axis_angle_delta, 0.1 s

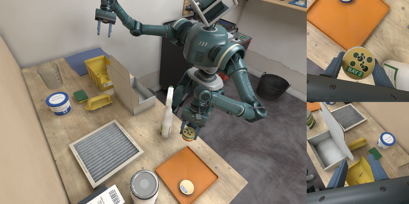R 588 -262 355, 45 56 -70, 89 -37 27, 46. L 477 396 98, 33 19 -92, 49 -87 0, 58. Base. Camera 895 694 772, -41 -59 -70, -84 55 3

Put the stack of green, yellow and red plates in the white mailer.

right position: 0.0 0.0 0.0
left position: -3.3 -3.6 1.9; rotation: -0.03 0.03 -1.00 5.2; gripper: 5.5
base: 0.0 0.0 0.0
